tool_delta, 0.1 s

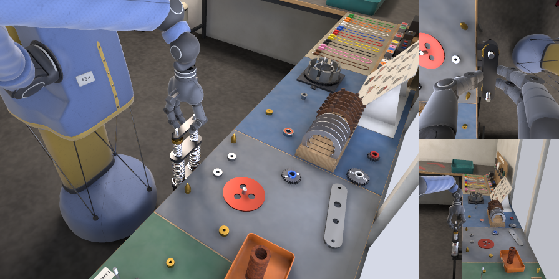R -51 634 747, 0 100 0, -83 0 56, 23, tips 0 -22 176, 15 23 178, -15 23 178. Base. Camera 782, 2 68 73, 100 -3 0

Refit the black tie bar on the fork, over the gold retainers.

R500500505500500500485t500511496i500492498m500491497 B500500500
